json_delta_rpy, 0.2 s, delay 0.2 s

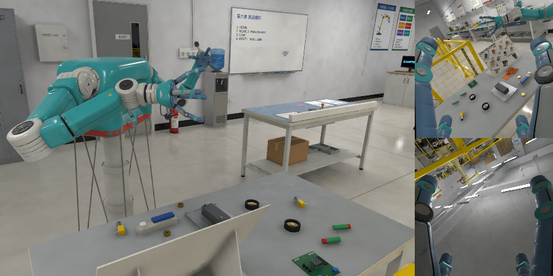R 502 -384 1349, 99 11 2, -5 26 97, 126, tips 0 -73 123, 72 0 123, 0 72 123, -72 0 123. L 357 288 1395, 23 -97 -9, -90 -25 36, 126, tips 0 73 123, 73 0 123, 0 -73 123, -73 0 123. Base. Camera 703 -1253 1498, -19 93 -30, 98 21 2

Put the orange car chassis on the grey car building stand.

{"right": {"position": {"x": -18.0, "y": -14.1, "z": -55.6}, "rotation": {"roll": 7.8, "pitch": 13.0, "yaw": -7.5}}}
